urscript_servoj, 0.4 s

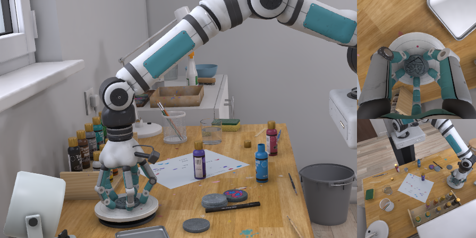R joints -23 56 67 0 57 17, 680 269 793, 0 0 -100, 99 11 0, 59, tips 0 -39 146, 35 -12 146, 22 30 145, -21 30 145, -35 -11 146. Torso joints 602. Camera 376 1409 1268, 14 -96 -24, -99 -13 -6
servoj([-0.4080, 0.9743, 1.1763, 0.0017, 0.9883, 0.3017])
rq_move(160)
set_thumb([0.000, -0.039, 0.146])
set_index([0.035, -0.012, 0.146])
set_middle([0.022, 0.030, 0.145])
set_ring([-0.021, 0.030, 0.145])
set_little([-0.035, -0.011, 0.146])
set_torso([0.602])

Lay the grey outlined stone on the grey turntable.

servoj([-0.4081, 0.9746, 1.1781, 0.0016, 0.9859, 0.3018])
rq_move(150)
set_thumb([0.000, -0.043, 0.146])
set_index([0.038, -0.013, 0.146])
set_middle([0.023, 0.031, 0.145])
set_ring([-0.023, 0.033, 0.145])
set_little([-0.040, -0.013, 0.145])
